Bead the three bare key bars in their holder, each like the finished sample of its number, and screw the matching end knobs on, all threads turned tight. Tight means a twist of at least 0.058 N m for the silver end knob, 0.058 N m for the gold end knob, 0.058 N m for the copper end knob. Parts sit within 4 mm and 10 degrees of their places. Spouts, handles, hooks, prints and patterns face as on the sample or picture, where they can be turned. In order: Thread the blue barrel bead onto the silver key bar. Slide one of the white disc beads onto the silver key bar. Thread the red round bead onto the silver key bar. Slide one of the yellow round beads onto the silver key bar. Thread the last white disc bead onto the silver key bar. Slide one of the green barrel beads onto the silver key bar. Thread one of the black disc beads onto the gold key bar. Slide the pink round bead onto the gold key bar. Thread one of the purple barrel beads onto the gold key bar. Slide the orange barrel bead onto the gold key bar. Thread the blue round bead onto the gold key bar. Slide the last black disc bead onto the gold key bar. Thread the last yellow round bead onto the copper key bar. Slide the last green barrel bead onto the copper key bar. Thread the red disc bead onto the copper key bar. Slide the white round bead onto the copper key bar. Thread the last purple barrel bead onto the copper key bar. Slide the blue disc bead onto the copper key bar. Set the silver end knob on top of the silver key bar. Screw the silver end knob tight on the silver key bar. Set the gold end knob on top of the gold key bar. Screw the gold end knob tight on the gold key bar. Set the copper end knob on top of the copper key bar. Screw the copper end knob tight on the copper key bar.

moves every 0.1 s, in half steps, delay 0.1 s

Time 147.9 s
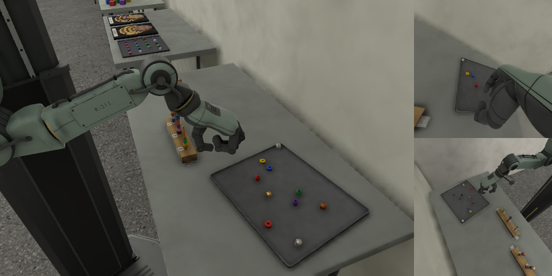C537 R511616390500600501600500503012t522534629i524579630m508552589r487549580e400574358

R564532415496522497500
R563538417498522498500
R561544418498522498500
R556550426498520498500
R548554437498518498500
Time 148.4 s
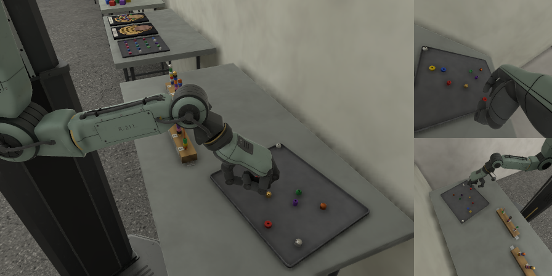C537 R528625367501600501598499482012t522534629i524579630m508552589r487549580e411576365

R536554453496514497500
R520546473496508497500
R508532489
R502516498
hold
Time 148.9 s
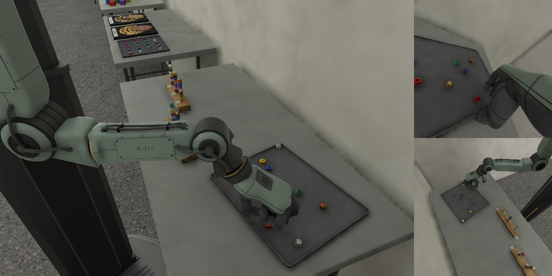C537 R536637355502600499596498472012t522534629i524579630m508552589r487549580e419576365

hold
hold
R506512499
R510522498t500501500i499499500
R509524497t500505500i500495500
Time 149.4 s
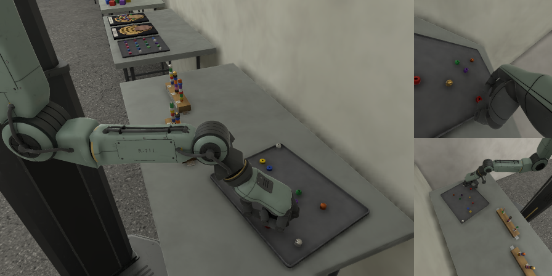C537 R537640355502600499596497472012t522534629i524579630m508552589r487549580e420576365

R502522498
R498518500i501495500
R500510500i501495500
R500504500t500501500i500495500
R500502500t500501500i500495500
